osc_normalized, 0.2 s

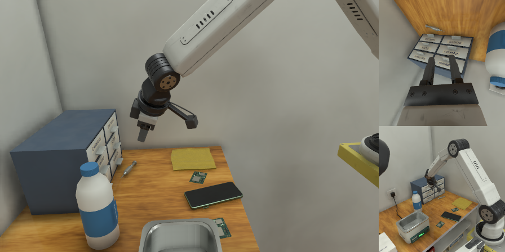R 654 -136 1043, 33 -44 -84, 14 90 -42, 29. Camera 562 415 1280, -4 -92 -38, -100 5 -2

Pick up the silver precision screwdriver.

[0.066, -0.129, -0.113, 0.191, -0.114, -0.374, 0.15]
